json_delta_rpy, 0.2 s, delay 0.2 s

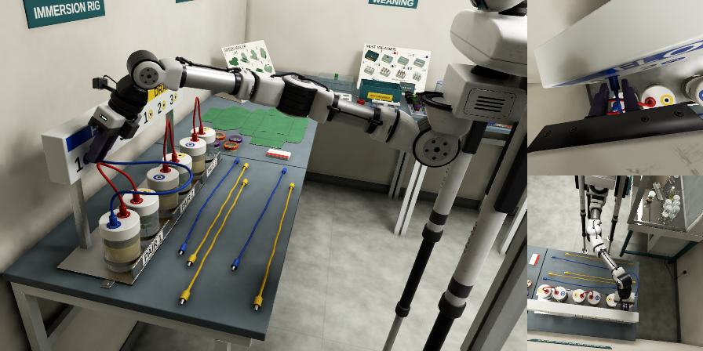R 988 283 266, 46 24 -85, 0 -96 -27, 23. Camera 484 960 668, 16 -86 -48, -97 -22 8

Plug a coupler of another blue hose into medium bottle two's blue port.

{"arm": {"position": {"x": -14.5, "y": -2.9, "z": 16.5}, "rotation": {"roll": 1.8, "pitch": 1.7, "yaw": -3.1}}}
